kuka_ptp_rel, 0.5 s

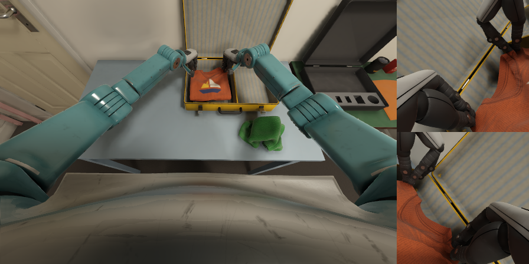R joints 59 15 -47 55 40 -39 5, 705 -130 69, 23 9 -97, 90 37 24, 0, tips 15 39 125, 21 50 126, 4 51 126. L joints 63 5 -55 47 34 -33 13, 705 31 68, 27 -12 -96, -86 41 -29, 0, tips 15 -41 126, 22 -47 125, 4 -50 127. Torso joints 303. Base. Head 1 66. Camera 129 1 554, 41 0 -91, 1 -100 0

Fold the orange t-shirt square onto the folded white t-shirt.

R: PTP_REL {A1 -0.43, A2 -0.40, A3 -0.09, A4 -0.78, A5 -0.21, A6 0.91, A7 -0.18}
L: PTP_REL {A1 0.62, A2 -2.36, A3 -0.14, A4 -7.01, A5 2.18, A6 6.72, A7 -3.53}
L: GRIP(0.3)
